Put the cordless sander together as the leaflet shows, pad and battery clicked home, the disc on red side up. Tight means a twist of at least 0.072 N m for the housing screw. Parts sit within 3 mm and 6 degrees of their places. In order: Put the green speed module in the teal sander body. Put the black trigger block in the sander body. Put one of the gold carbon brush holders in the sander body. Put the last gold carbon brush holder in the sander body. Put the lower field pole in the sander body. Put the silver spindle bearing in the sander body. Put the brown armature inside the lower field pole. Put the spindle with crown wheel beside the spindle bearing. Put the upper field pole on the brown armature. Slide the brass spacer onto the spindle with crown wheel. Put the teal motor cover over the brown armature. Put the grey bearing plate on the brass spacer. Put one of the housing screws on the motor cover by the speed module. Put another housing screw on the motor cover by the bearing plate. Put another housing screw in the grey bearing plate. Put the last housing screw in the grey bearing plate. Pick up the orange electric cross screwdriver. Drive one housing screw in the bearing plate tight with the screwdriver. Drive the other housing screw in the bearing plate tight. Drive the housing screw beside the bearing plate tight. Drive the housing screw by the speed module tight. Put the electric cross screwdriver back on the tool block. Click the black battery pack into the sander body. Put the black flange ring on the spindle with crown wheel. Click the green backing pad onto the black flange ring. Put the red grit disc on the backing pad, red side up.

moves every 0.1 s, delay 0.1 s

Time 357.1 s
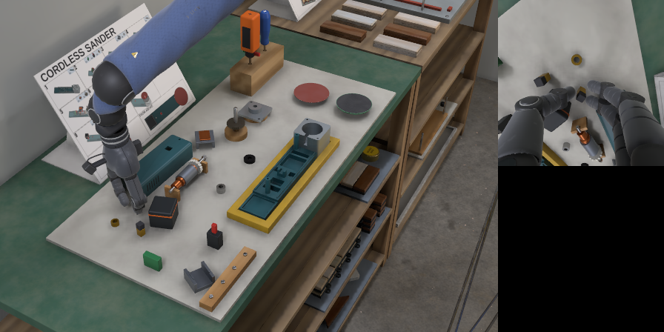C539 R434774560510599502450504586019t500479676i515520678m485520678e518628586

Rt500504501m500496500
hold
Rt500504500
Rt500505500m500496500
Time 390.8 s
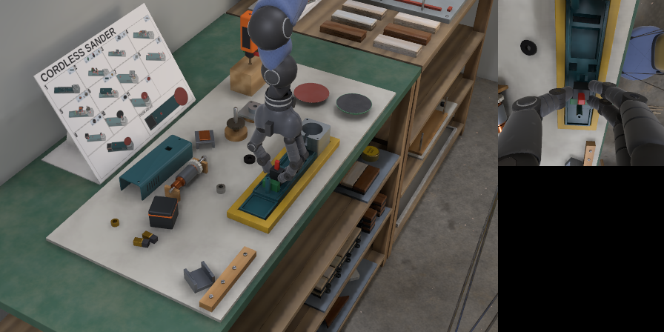C539 R515765579500600497587498451024t500476676i515522678m485522678e554633671

Rt500504499i500498499m500496499
Rt500501500i500499500m500499500
Rt500498500i500501500m500502500
Rt500497500i500503500m500503500
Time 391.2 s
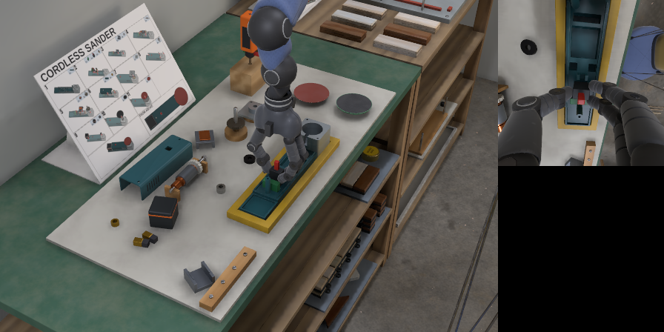C539 R515765579500600497587498451025t500475676i515523678m485522678e554633671

Rt500497500i500504500m500504500
hold
Rm500504500
Ri500502500
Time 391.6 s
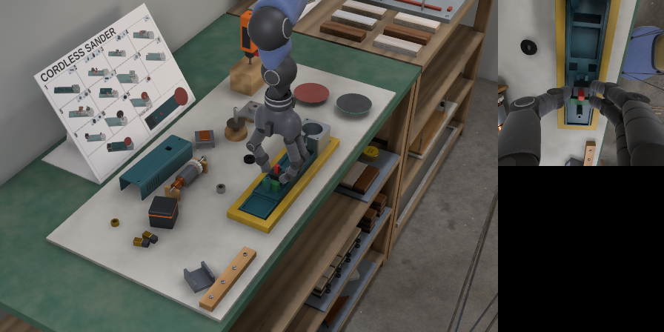C539 R515765579500600497587498451032t500471677i515527678m485526678e554633671

Rt500499500
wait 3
R501496499
R501493499
R501488499e500492501
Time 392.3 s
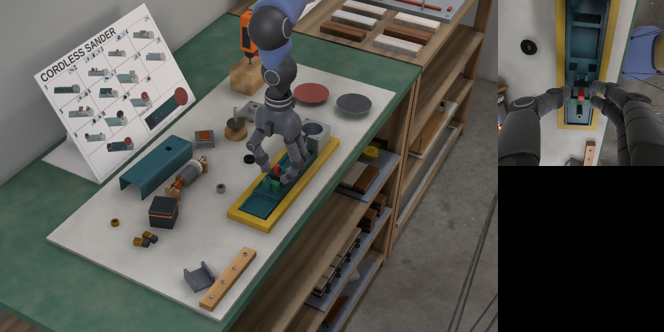C539 R515764579500600497587498451035t500471677i515528678m485528678e554633671

R501484499e500488502
R500479499
R501478498
R501485498
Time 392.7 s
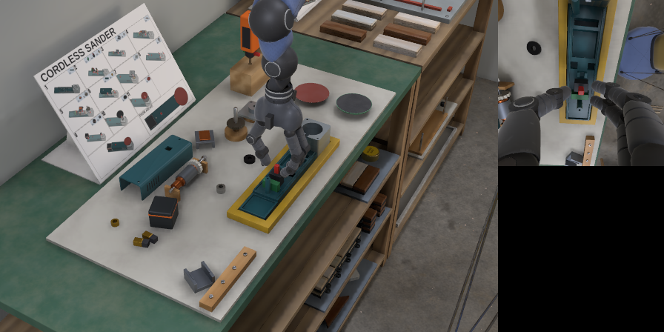C539 R515758579500600497587499451035t500471677i515528678m485528678e554627672

hold
hold
R501499499
hold
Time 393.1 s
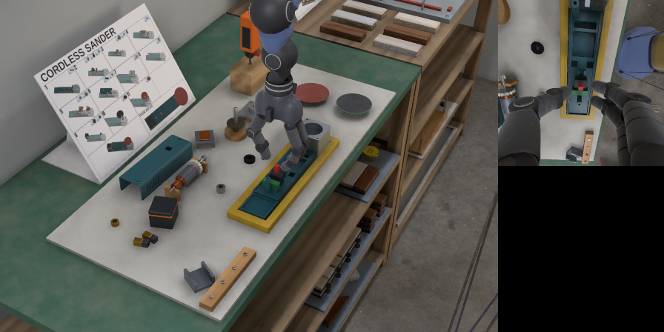C539 R515755579500600497587498451035t500471677i515528678m485528678e554627672

hold
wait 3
R492497492t500491500i500509500m500508500
R480495483499500499500t500483500i500517500m500517500
R467495472499500497500t500476500i500524500m500523500
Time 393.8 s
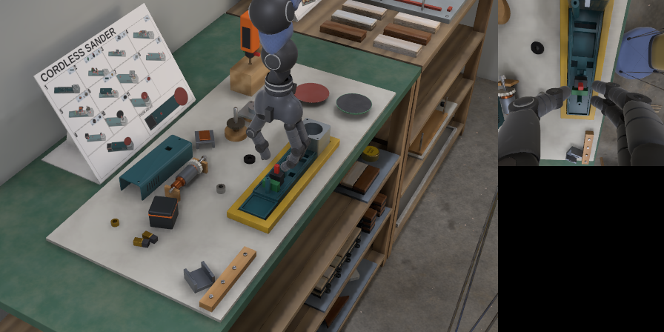C539 R514755578500600497587498451038t500469677i515530678m485530678e553627671

R460497466498500495500t500474500i500526500m500526499
R456499463498500495500t500473500i500527500m500527499e470503459
R455499464498500495500t500477500i500527500m500528500e472502458
R455498464497500495500t500474499i500522500m500522500e472503455
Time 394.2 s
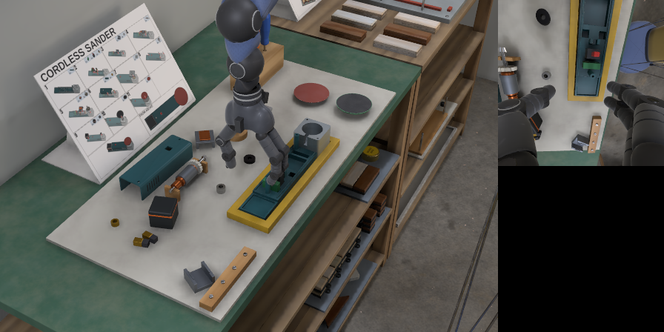C539 R496755564508600494587490451107t500434677i515564679m485564678e539627652

R456498465497501495500t500479500i500522500m500522500
R456498464497501495500m500513500
R455498464498500495500t500494500i500508499m500508499
R456500464498500495500
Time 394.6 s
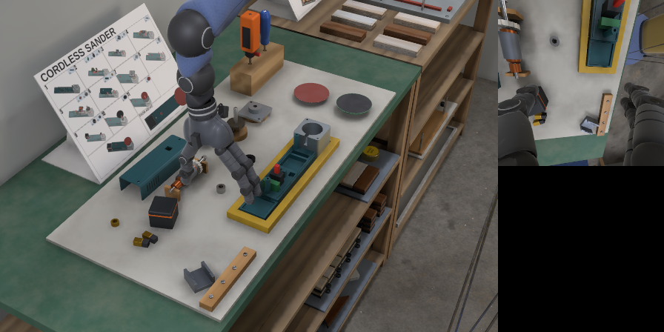C539 R480754551516598490585481451152t500410677i515589678m485589678e531629637

R457503464498500496500e477501433
R460512467498500497500e480501430
R464520472499500498500e486510430
R478524482
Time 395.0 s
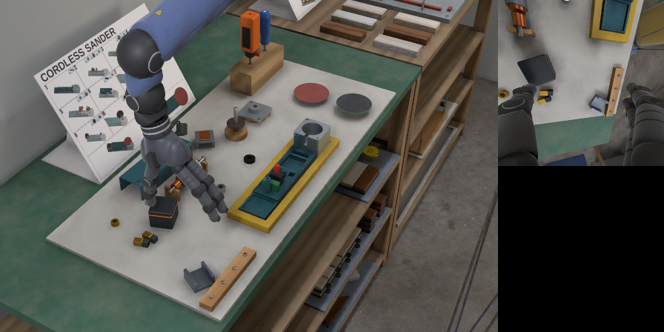C539 R460758535524596486583472452152t500408677i515591678m485591678e520631603

R491521492
R500513500
R502504502
hold
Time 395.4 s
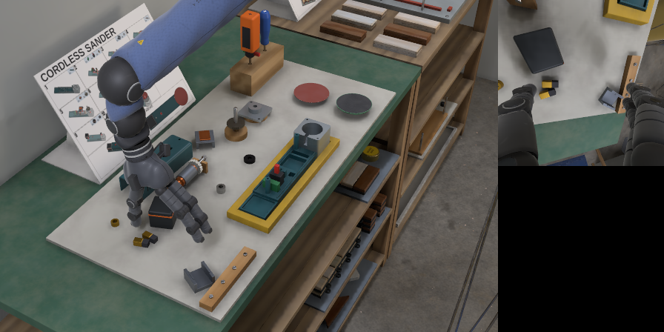C539 R456765532525596486583471452152t500408677i515591678m485591678e520635597

hold
hold
hold
R501500499
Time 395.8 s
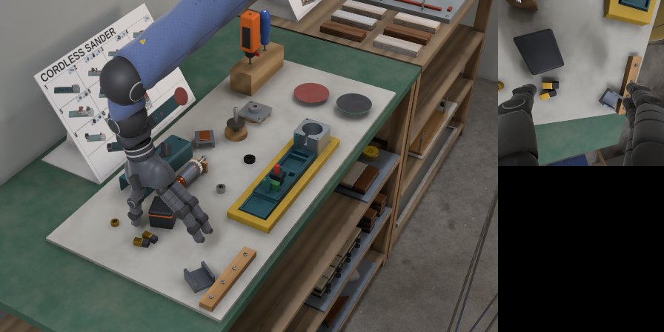C539 R456765532524596486583472452152t500408677i515591678m485591678e520635598

hold
hold
hold
R502505499
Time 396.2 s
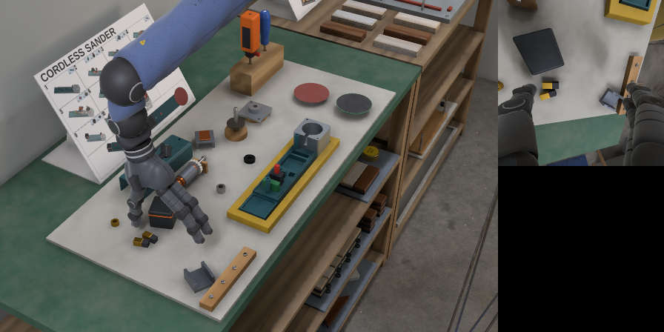C539 R456766532524596486583472452152t500408677i515591678m485591678e520635598

R502511499
R502512499
R501508499
R501504498
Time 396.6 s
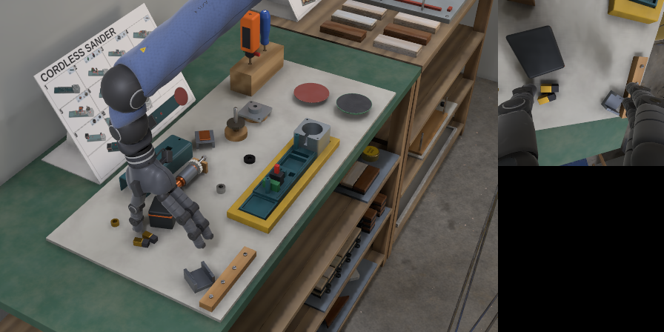C539 R456770532524596486583472452152t500408677i515591678m485591678e520638596

R502502498
R503500498
R504500498
R505499497
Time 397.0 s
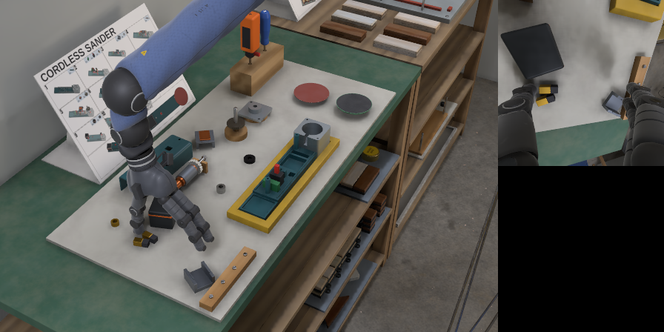C539 R457771532524596486583472452152t500408677i515591678m485591678e520639596

R507499495
R508498495
R508499495
R508499495
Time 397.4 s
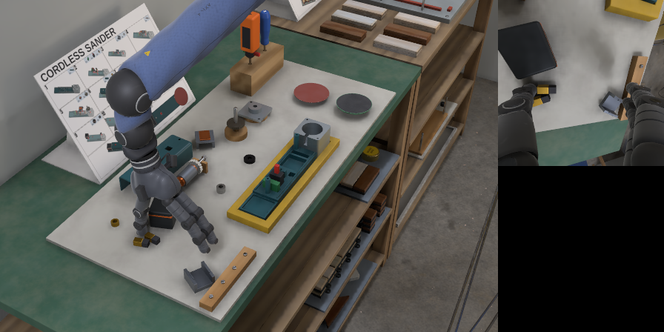C539 R459771530524596486583472452152t500408677i515591678m485591678e521639597

R508499494
R508498495
R508499495
R506499496
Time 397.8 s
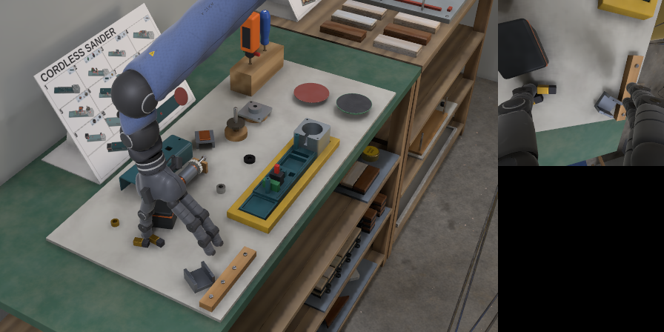C539 R462771529524596486583472452152t500408677i515591678m485591678e521639599

hold
hold
hold
R504499497
R507499496
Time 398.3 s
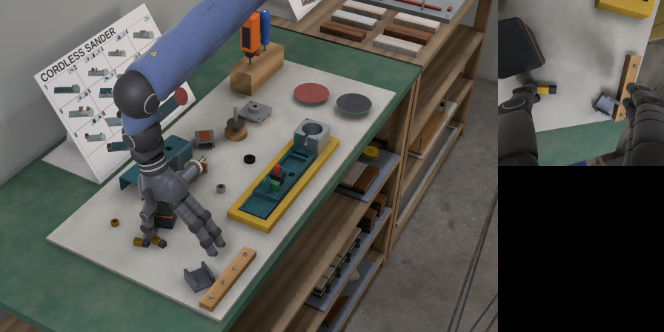C539 R463771528524596486583472452152t500408677i515591678m485591678e521639600

R508499495
R508498495
R508498494
R508499494
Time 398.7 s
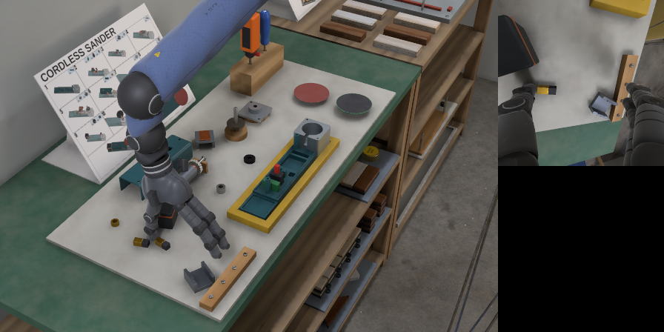C539 R465771527524596486583472452152t500408677i515591678m485591678e521639601

R508499494
R508499495
R506499496
R503499498
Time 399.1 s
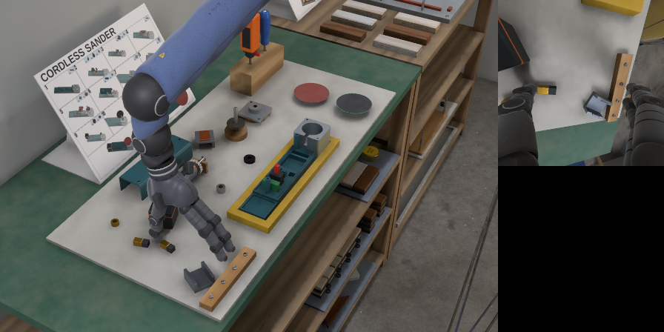C539 R468771524524596486583472452152t500408677i515591678m485591678e521640602

R499499500
R495499503
R490499506
R487498508
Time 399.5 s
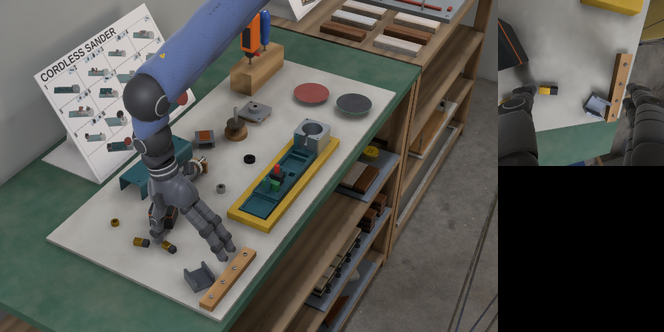C539 R467771525524596486583472452152t500408677i515591678m485591678e521640601

R484498509
R484498508500500500500
R489499503
R496499496
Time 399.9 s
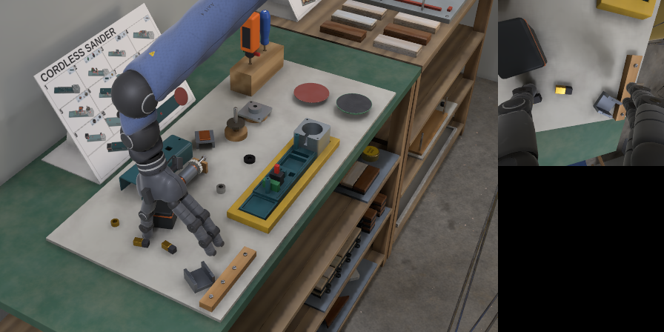C539 R461771529525596486583472452152t500408677i515591678m485591678e521640598

R499499493
R500498491
R500499491
R500499490
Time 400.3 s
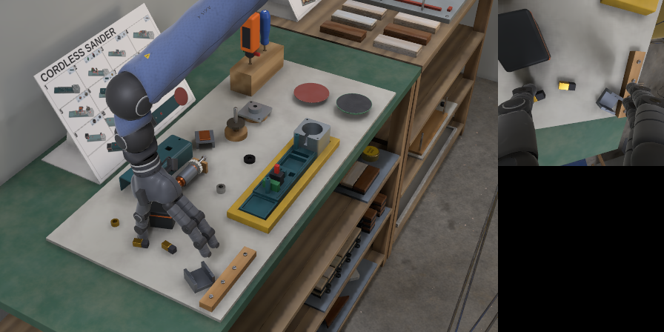C539 R460771527525596486583472452152t500408677i515591678m485591678e520640595

R500499490
R499499491
R499499491
R500498491
